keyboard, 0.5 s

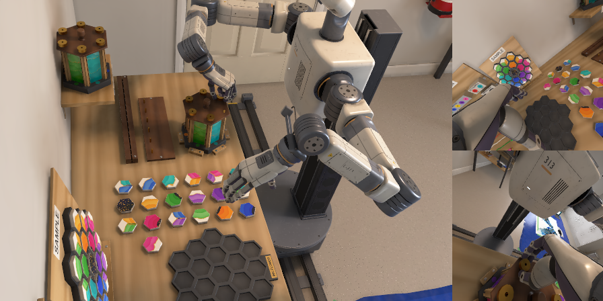R 94 1034 1179, 1 100 0, 100 -1 -2, 21, tips 15 27 124, 24 63 125, 6 64 125, -10 40 66, -21 39 60. L 155 890 687, 0 100 0, 98 0 21, 96, tips 15 12 123, 21 -106 124, 4 -106 125, -13 -107 122, -28 -104 102. Base. Camera 1197, 8 74 67, 99 -11 0

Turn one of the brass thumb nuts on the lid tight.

R> e54 x17 thumb 1 7 -2 index 0 -5 -1 middle 0 -4 -2 ring 0 0 -4 little 1 1 -5
